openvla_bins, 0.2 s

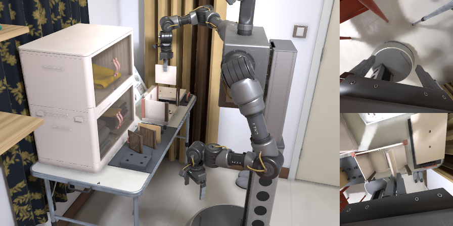R -27 -278 2178, -2 90 44, 29 -42 86, 4. L 112 354 1586, -2 89 45, -52 -39 76, 110. Base. Camera 1006, 2 -90 -44

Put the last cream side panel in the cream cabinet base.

133 124 154 128 128 128 0 128 128 128 128 128 128 255 128 128 128
